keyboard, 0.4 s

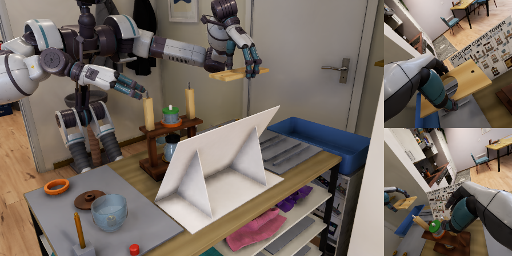R -199 257 985, 69 54 48, 58 -2 -81, 42, tips 21 27 153, 30 89 155, 6 89 154. L 173 243 1146, 0 100 0, -59 0 81, 90, tips 21 -2 154, 34 -112 155, 9 -112 154. Base. Camera 588, -1 38 93, 100 3 0

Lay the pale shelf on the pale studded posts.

R> a29 f48 s20 i9 e1 l11 L> a83 r24 s28 x15
